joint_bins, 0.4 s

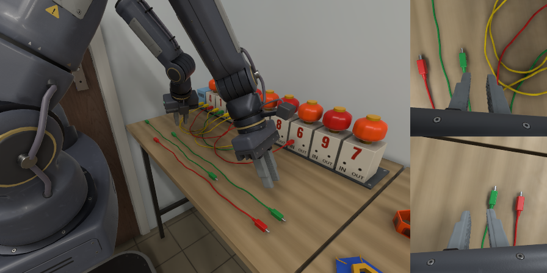R joints -27 47 -34 109 -42 32 114, 465 -279 71, 11 -41 -90, -97 -26 0, 21. L joints -27 51 -10 102 -51 50 135, 470 141 72, 12 40 -91, 96 -27 1, 21. Torso joints 495. Base. Camera 143 -515 379, 49 74 -46, 82 -57 -5

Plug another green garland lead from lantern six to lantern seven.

139 137 128 123 142 132 154 48 135 136 125 125 141 132 155 48 128 128 128 128
